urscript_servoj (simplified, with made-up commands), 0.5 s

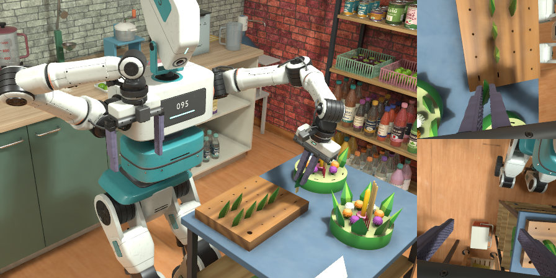R joints -12 124 49 116 -44 100 -131, 304 -278 1107, 0 0 -100, 0 100 0, 128. L joints 111 27 -111 69 -58 98 -46, 502 186 958, -25 -3 -97, -96 -10 25, 12. Torso joints 293. Base. Camera 1262 -897 1752, -66 60 -46, 66 75 3
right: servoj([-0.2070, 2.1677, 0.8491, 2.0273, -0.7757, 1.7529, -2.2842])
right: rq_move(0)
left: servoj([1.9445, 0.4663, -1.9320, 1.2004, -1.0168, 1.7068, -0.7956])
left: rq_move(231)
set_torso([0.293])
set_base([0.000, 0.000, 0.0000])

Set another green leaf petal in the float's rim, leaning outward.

right: servoj([-0.2063, 2.1685, 0.8499, 2.0260, -0.7746, 1.7540, -2.2843])
left: servoj([2.2003, 0.9424, -2.0462, 1.6200, -0.9632, 1.6418, -0.1366])
left: rq_move(255)
set_base([0.000, 0.000, -0.0002])
